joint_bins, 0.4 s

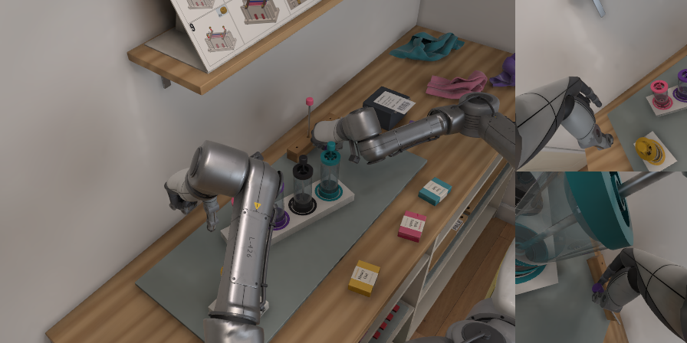R joints 60 56 -60 114 33 -85 38, 704 -260 84, 17 -48 -86, 94 34 0, 6, tips 16 34 134, 17 65 135, 7 49 68, -11 46 60. L joints 84 77 -47 112 83 -88 50, 638 303 345, 0 0 -100, -100 8 0, 41, tips 12 -12 134, 16 -90 136, 7 -47 80, -11 -43 71. Torso joints 648. Base. Camera 92 701 1084, 50 -52 -69, -76 -64 -6

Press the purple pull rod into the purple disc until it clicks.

130 130 133 129 138 127 127 0 128 128 128 128 128 128 128 128 128 128 128 128 128 128 128 128 128 128 128 100 128 128 128 128 128 128 128 128 128 128 128 128 128 128 128 128
